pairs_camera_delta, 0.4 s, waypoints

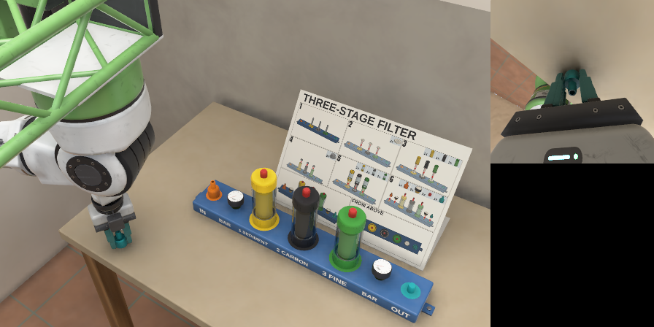R -305 184 1264, 3 74 67, 90 -31 30, 29. Base. Camera 1002, -3 -74 -68

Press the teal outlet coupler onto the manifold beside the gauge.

position x=+101 y=-9 z=-71 rotation rx=+0.0 ry=-0.1 rz=+0.1 grip=-11 | base forward=+0 left=+0 turn_left=+0.0
